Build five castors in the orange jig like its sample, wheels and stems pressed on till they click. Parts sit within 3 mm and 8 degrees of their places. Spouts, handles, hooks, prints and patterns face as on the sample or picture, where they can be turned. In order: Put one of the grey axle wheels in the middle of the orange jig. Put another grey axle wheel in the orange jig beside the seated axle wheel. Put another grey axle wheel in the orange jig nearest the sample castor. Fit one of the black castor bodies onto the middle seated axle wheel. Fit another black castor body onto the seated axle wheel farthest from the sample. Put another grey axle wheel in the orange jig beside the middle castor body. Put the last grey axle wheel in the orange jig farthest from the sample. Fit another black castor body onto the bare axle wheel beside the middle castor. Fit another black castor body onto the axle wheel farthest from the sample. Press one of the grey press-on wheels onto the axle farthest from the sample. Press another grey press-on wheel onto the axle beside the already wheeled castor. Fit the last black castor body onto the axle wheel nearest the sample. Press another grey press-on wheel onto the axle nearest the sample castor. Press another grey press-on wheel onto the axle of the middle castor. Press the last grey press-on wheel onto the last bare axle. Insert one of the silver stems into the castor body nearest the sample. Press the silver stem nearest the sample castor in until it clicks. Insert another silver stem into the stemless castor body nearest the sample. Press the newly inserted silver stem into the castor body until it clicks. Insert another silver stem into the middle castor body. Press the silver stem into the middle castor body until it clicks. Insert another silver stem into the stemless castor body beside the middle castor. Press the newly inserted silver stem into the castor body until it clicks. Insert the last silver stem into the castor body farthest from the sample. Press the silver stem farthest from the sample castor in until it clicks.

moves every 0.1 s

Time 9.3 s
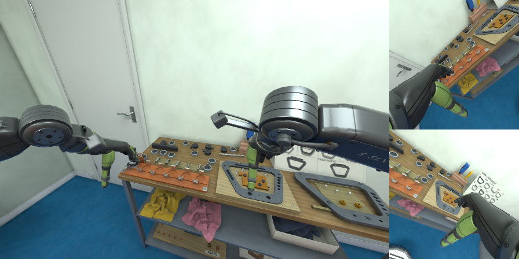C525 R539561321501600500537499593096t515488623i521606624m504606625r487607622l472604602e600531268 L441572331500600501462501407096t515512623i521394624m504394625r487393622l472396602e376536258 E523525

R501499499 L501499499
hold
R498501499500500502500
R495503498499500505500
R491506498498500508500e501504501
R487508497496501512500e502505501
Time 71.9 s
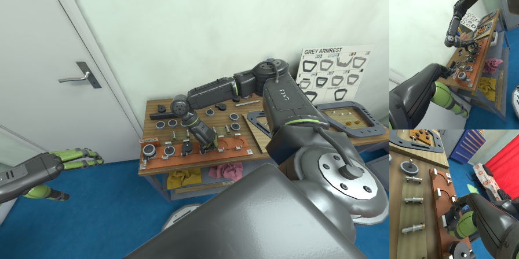C552 R511625330500600500588500452040t515519624i524572625m506574625r490543556l478542551e557553342 L423587279520595524440531426096t515512623i521394624m504394625r487393622l472396602e377555179 E470552

Rt500499500i500501500m500501500
Rt500497500i500503500m500503500
Rt500496500i500505500m500505500
Rt500495500i500507500m500506500r500498503l500499503
Rt500497500i500505500m500503500r500499503
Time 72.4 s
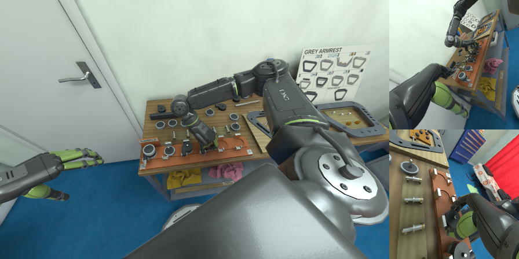C552 R511625330500600500588500452050t515514624i524578626m506579625r490543556l478542551e557553342 L423587279520595524440531426096t515512623i521394624m504394625r487393622l472396602e377555179 E470552

Rt500499500i500502500r500498506l501498506
Rt500501500r500500504l501499503
R501494499r500500502l500500503
R500487499m501499500r500500502l500500502
R500477500r500500502
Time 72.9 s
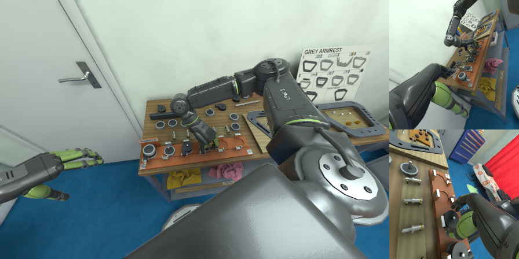C552 R511622330500600500588500452052t515513624i524580626m506580625r490541562l478540557e557552342 L423587278519595524440531426096t515512623i521394624m504394625r487393622l472396602e377555179 E470552

R501469500e501476500 Le499500500
R501465499r500500502l501500501e501472499
R501466499e501475498
R501477500e500482498
R501491500r500499501l500499501
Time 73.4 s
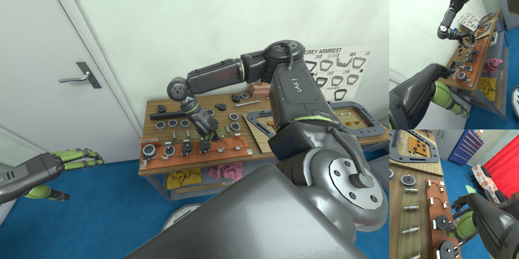C552 R511607330500600500588500452052t515514624i524580626m507580625r490541565l479540559e559540341 L423588278519595524440531426096t515512623i521394624m504394625r487393622l472396602e377554179 E470552

hold
Rr500499501
hold
hold
B499498499
B497489496
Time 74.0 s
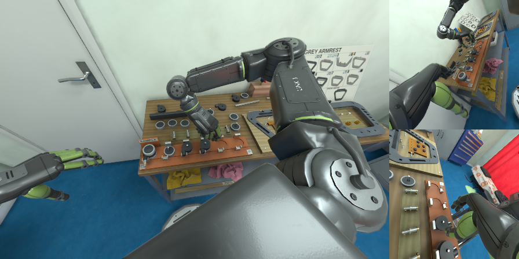C552 R511606330500600500588500452052t515514624i524580626m507580625r490540566l478539560e558539341 L423587279520595524440531426096t515512623i521394624m504394625r487393622l472396602e377554179 E470552

B493476492
B488462488
B484452484
B482445482
B482442481
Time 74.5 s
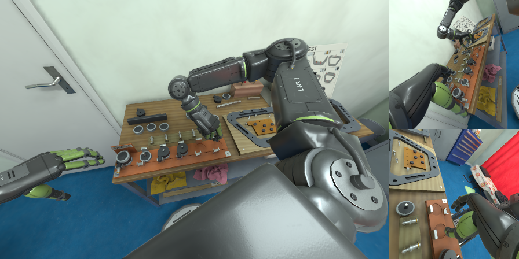C552 R512606330500600500588500452052t515514624i524580626m507580625r490540566l478539560e555539341 L424587279519595524439531427096t515512623i521394624m504394625r487393622l472396602e374555178 E470552

B482444481
B484450483
B486458486
B490469490
B494483494
